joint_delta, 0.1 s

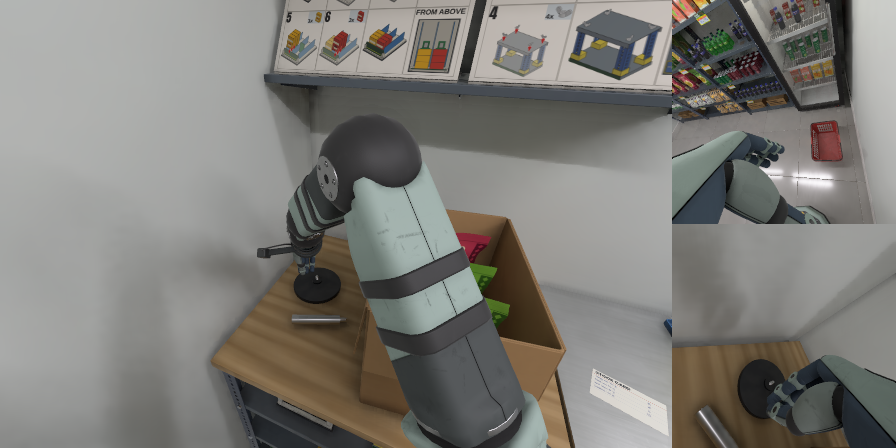R joints 146 9 -16 103 10 -9 20, 536 -397 1096, -2 5 -100, 75 -66 -5, 0, tips 12 36 103, 18 44 105, 3 42 105, -10 42 102. L joints 160 -12 -77 80 64 -95 20, 201 476 1459, 36 5 -93, 83 -47 30, 81, tips 13 10 103, 18 -89 104, 3 -89 105, -11 -90 102. Torso joints 821. Base. Head -47 33. Camera 115 -65 1575, 57 -61 -54, -73 -68 0

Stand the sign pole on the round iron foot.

R498452452527470514576500t501503500i500497499m500499499r500500500 L498500497499498498500500 B500500500
